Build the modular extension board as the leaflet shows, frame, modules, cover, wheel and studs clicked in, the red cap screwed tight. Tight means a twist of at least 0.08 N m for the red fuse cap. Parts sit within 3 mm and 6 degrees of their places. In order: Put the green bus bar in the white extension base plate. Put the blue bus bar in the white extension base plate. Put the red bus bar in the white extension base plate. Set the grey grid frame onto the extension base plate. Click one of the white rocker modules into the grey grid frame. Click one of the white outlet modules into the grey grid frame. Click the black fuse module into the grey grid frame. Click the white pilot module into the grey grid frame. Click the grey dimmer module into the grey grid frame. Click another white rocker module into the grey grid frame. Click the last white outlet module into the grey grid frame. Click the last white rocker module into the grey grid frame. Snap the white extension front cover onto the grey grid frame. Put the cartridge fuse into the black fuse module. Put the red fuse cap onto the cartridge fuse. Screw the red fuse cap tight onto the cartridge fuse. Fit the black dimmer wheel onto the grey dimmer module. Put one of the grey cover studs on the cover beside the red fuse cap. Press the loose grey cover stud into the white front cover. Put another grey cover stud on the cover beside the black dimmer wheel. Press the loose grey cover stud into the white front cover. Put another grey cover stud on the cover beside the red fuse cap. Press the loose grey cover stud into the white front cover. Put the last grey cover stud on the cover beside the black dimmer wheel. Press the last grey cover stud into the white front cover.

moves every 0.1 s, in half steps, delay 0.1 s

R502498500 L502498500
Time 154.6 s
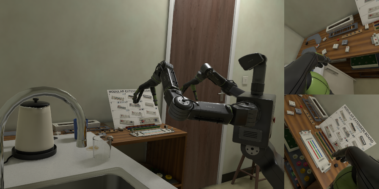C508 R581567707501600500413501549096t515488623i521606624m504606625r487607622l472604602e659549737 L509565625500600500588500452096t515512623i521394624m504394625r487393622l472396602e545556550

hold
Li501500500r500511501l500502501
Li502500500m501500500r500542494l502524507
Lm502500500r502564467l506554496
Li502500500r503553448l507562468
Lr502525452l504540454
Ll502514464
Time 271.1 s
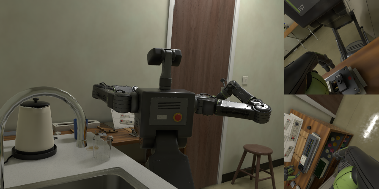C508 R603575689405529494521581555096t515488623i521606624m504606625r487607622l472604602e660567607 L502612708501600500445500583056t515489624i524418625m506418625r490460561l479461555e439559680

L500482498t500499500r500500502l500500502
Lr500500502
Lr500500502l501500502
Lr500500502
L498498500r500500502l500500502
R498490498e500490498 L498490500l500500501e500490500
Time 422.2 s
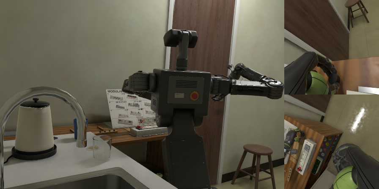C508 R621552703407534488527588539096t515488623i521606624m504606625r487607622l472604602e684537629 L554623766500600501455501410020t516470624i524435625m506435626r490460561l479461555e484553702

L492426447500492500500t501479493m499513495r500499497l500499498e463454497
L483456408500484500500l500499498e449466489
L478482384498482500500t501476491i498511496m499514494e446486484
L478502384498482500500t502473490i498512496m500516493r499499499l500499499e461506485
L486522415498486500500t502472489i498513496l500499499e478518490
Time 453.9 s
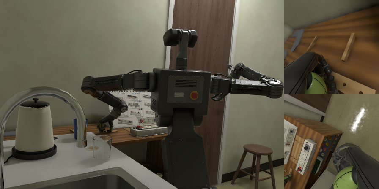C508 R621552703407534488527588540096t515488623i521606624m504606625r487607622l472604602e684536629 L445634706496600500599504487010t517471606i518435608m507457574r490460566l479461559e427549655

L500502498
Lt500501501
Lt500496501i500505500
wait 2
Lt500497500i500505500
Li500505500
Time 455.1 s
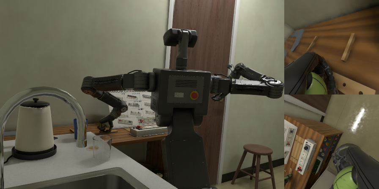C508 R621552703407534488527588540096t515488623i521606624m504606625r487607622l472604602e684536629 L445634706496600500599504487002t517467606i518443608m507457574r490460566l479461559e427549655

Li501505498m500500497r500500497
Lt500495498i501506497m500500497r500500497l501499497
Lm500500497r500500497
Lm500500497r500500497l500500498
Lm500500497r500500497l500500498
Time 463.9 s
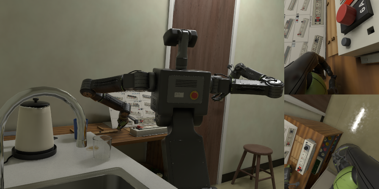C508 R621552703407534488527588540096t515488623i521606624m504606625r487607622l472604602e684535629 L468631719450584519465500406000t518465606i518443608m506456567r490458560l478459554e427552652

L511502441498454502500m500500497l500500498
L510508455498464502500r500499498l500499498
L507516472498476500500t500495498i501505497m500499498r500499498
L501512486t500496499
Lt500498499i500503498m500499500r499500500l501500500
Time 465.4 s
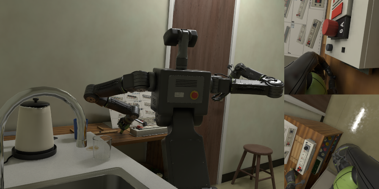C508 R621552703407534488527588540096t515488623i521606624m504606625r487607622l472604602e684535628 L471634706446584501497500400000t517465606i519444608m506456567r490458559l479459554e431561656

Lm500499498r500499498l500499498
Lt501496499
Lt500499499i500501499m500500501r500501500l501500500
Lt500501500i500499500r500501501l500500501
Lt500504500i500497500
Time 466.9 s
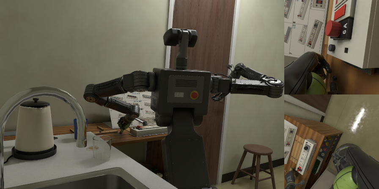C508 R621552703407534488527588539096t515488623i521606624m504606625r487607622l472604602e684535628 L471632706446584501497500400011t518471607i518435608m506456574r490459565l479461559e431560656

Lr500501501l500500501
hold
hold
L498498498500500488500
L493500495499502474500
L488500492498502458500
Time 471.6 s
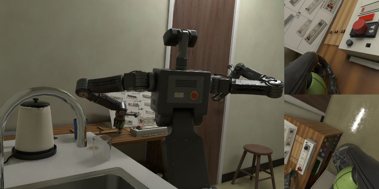C508 R621552702407534488527588540096t515488623i521606624m504606625r487607622l472604602e684535629 L470634704481598501495500400001t517466606i519443608m507455564r490458558l479459553e423552639

L502502489503500538500
L501506494500500522500e517518536
L500506498500500510500
hold
hold
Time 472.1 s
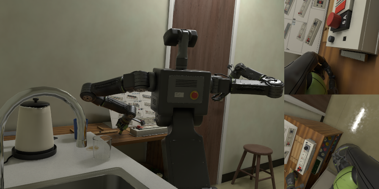C508 R621552703407534488527588540096t515488623i521606624m504606625r487607622l472604602e684535629 L470634702453588503495500400001t517466606i519443608m507455564r490458558l478459552e427558649

hold
L500500498500500510500
L500502498501500518500
L500502500501500514500
L500502500
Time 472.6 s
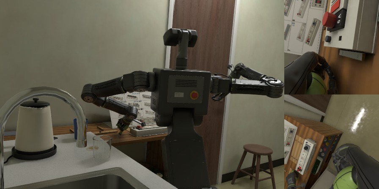C508 R621552702407534488527588540096t515488623i521606624m504606625r487607622l472604602e684535628 L470635702447585503495500400001t517466606i519443608m507455564r490458558l478459552e429560652

hold
hold
hold
Lt501499500i500502499
Lt501500500i500501500
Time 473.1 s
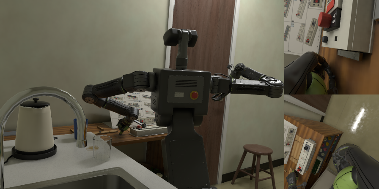C508 R621552703407534488527588540096t515488623i521606624m504606625r487607622l472604602e684535628 L470635702445584503495500400001t517466606i519443608m507455564r490458558l478459552e430561653

Lt500502500i500498500
Lt500504500i500496500
Lt499507500i499492500m500501503r500500502l500500502
Li499493500m500501506r500502503l500500503
Lt500502500m500500506r500501506l500501503
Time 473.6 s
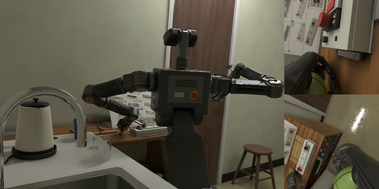C508 R621552703407534488527588540096t515488623i521606624m504606625r487607622l472604602e684535628 L470635702445584503495500400009t517471606i518438608m507456565r490458558l478459553e430561653

Lt500499500m500500506l500500503
Lm500500505r500500504
Ll500500502
L498490498r500500502
L498472498
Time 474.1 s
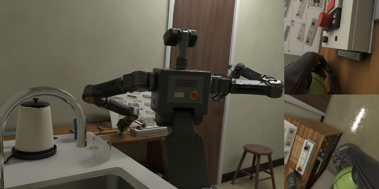C508 R621552703407534488527588540096t515488623i521606624m504606625r487607622l472604602e684535628 L470635702445584503495500400011t517471606i518435608m507456574r490460564l478459557e430561653

L500466500l501500501
Lr500500501
Ll501501501
hold
hold
L498498498500500490500l500501501
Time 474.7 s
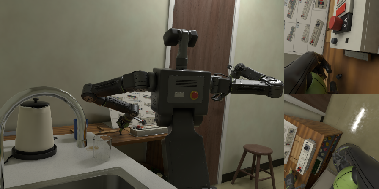C508 R621552703407534488527588540096t515488623i521606624m504606625r487607622l472604602e684535628 L470630702445584503495500400011t517471606i518435608m507456574r490460566l479460559e429559652

L497498496498502480500
L495498495497504464500
L493498493497508450500
L491498494495508440500
L493500493492508434500
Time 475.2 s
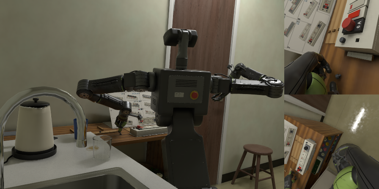C508 R621552703407534488527588540096t515488623i521606624m504606625r487607622l472604602e684535629 L470631701473596502491500400011t517471606i518435608m507456574r490460566l478461560e424553640

L493500493492508434500
L493500493493508438500
L493498497495506450500e496474476
L494498501495504462500
L496498503497502474500
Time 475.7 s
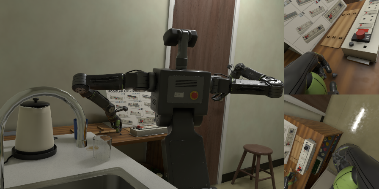C508 R621552702407534488527588540096t515488623i521606624m504606625r487607622l472604602e684535628 L471631699524597496485500401011t517471606i518435608m507456574r490460566l478461560e421543624

L498500500499500484500
hold
hold
hold
L506508509
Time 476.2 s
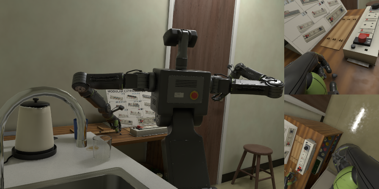C508 R621552702407534488527588540096t515488623i521606624m504606625r487607622l472604602e684535629 L471631699534594495485501401011t517471606i518435608m507456574r490460566l478461560e421541625

L511516516498500498500
L508518513
L503516506
L500516500
L500514500
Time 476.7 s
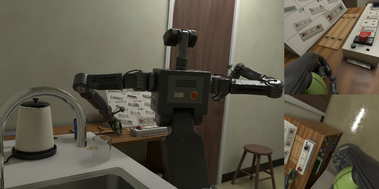C508 R621552703407534488527588540096t515488623i521606624m504606625r487607622l472604602e684535629 L472635701534594494485499401011t517471606i518435608m507456574r490460566l478461560e421543630

hold
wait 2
Lt500495500i500505500
hold
Li500505500
Li501505500
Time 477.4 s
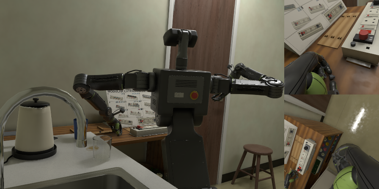C508 R621552702407534488527588540096t515488623i521606624m504606625r487607622l472604602e684535629 L472636701534594494485500401006t518468606i518438608m507456574r490460566l478461560e421544630

Li501505500
Lt500503500i501505500
Lt500502500i500500499
Lt500498499i500501499m500500498r500500498l501499498
Li500501499m500500497r500500497
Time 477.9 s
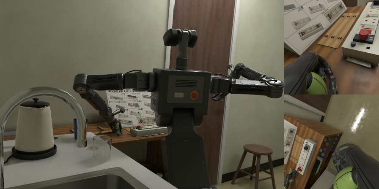C508 R621552702407534488527588540096t515488623i521606624m504606625r487607622l472604602e684535629 L472636701534594494485500401003t518468606i519443608m507456574r490460566l478461560e421544630

Lt500496499i500503499l501499497
Li500504498m500500497r500500497
Li500504499m500500497r500500497l500500498
Lt500499500i500502500m500500497l500500498
Lm500500497r500499498l500500498
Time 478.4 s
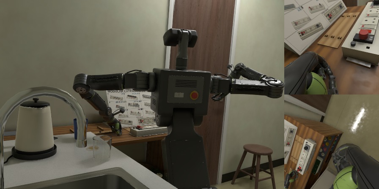C508 R621552702407534488527588540096t515488623i521606624m504606625r487607622l472604602e684535629 L472636701534594494485500401001t518466606i519443607m507456570r490460562l479460556e421544630

Lm500500499
L498494500i500502499
L498484500t500498499i500503498
L500478502500500502500t500499499i500502498
L500476502501500508500
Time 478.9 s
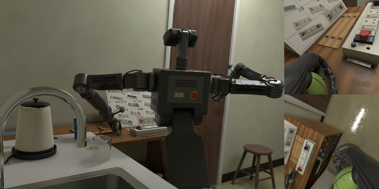C508 R621552703407534488527588540096t515488623i521606624m504606625r487607622l472604602e684535629 L472635701534594494485500401001t518466606i518443608m507456567r490459560l479460554e421543630

L495480507503502518500
L490488514505504528500
L487494519507506537500
L488496521508506541500
L488496523510506543500
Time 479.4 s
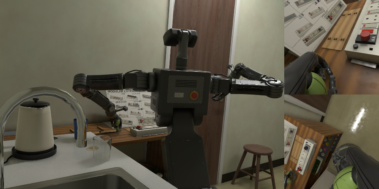C508 R621552702407534488527588540096t515488623i521606624m504606625r487607622l472604602e684535629 L470631704515599497482499402001t518466606i518443607m507456568r490459560l479460554e421544629

L486498521510506543500
L486498521510506543500
L486498521510506545500
L486498521510506545500
L485498519512506543500
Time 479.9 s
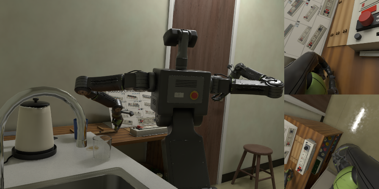C508 R621552702407534488527588540096t515488623i521606624m504606625r487607622l472604602e684535629 L464631710475597505476499403001t518466606i518443607m507456568r490459560l479460554e422548637

L485498519512506543500e512518541
L485500517512506543500e514518542
L487502517511504537500
L490506512507504527500
L493506507505502515500
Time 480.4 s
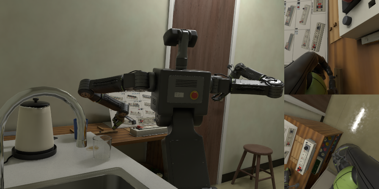C508 R621552703407534488527588540096t515488623i521606624m504606625r487607622l472604602e684535629 L459630715442579517471499404001t518466606i518443607m507456568r490459560l479460554e425553646

hold
L500500498500500502500
hold
hold
L498500502501500496500
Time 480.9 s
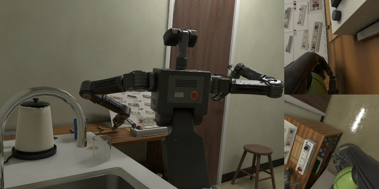C508 R621552703407534488527588540096t515488623i521606624m504606625r487607622l472604602e684535629 L458631716436574519471499404001t518466606i518443607m507456568r490459560l479460554e426555648

L498502502502500491500
L498502500503500493500
L500504500
L498506500
L500508500
